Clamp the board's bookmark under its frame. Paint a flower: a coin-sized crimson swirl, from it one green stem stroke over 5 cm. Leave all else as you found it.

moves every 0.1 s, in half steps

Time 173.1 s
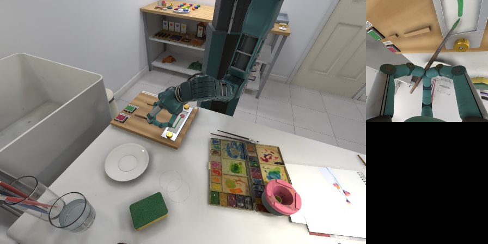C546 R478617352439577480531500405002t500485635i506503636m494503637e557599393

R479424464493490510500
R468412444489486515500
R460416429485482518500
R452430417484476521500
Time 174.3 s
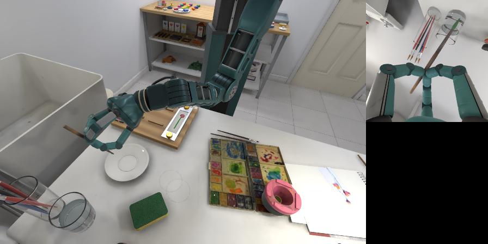C546 R448587302436529429573497432002t500485635i506503636m494503637e541591377

R450492422480472526500
R469496453486482516500
R488500483
hold
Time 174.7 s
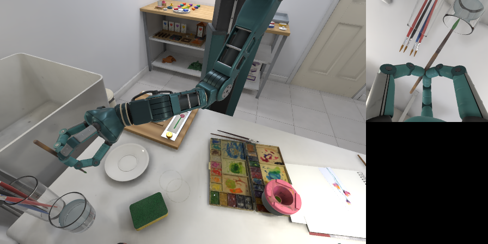C546 R441585291443514419582500442002t500485635i506503636m494503637e535587373

hold
hold
R500502500
hold
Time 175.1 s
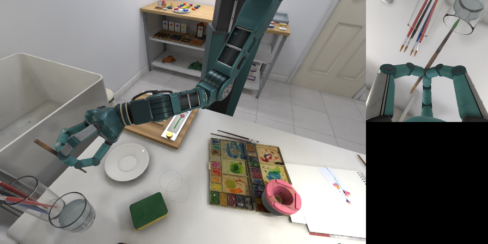C546 R441585291443514419582500442002t500485635i506503636m494503637e535587373

R500502500
hold
hold
R500500500
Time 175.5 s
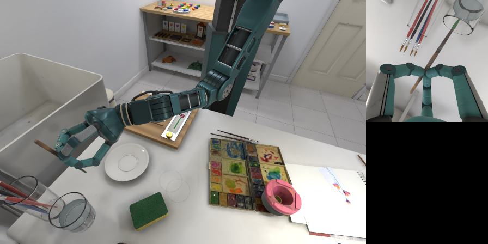C546 R441585291443514419582500442002t500485635i506503636m494503637e535587373

hold
R498502475
R496504430
R494510403
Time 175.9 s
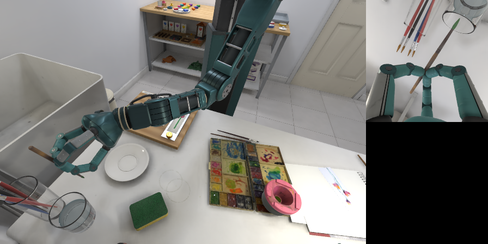C546 R440585285443514419582500442002t500485635i506503636m494503637e533584369

R493520405
R497534435
R501550470
R502566495500500500500
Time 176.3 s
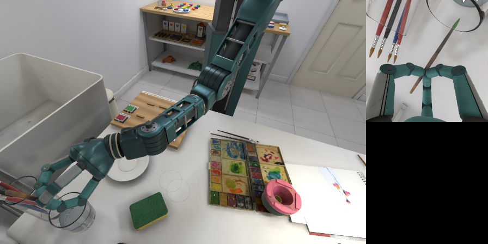C546 R439592271443514419582500442002t500485635i506503636m494503637e528575358

R503572503
R505558502
R511530496
R505506498
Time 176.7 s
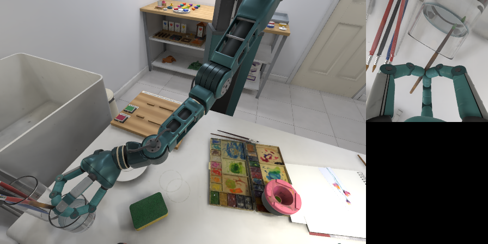C546 R441604271443514419582500442002t500485635i506503636m494503637e527571355

R489498510
R486500511
R504500495
hold
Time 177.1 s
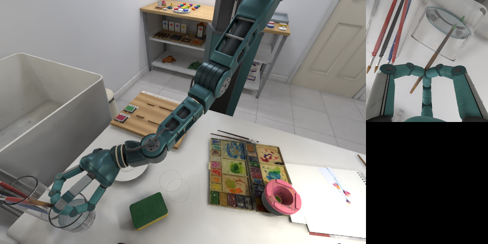C546 R440603272443514419582500442002t500485635i506503636m494503637e526571355

R497500503
hold
R505498498
R510500493
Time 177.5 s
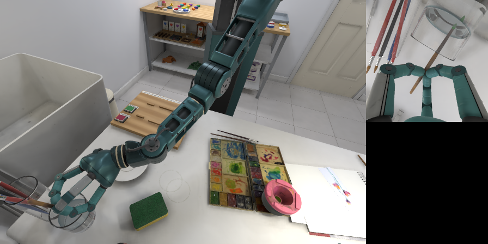C546 R440603272443514419582500442002t500485635i506503636m494503637e527571356

R494502504
R490500507
R506498496
hold
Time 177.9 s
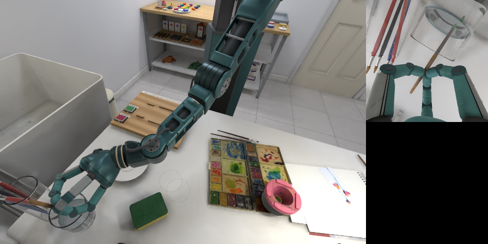C546 R440603272443514419582500442002t500485635i506503636m494503637e527571356

R494500504
hold
R506500496
R511500494
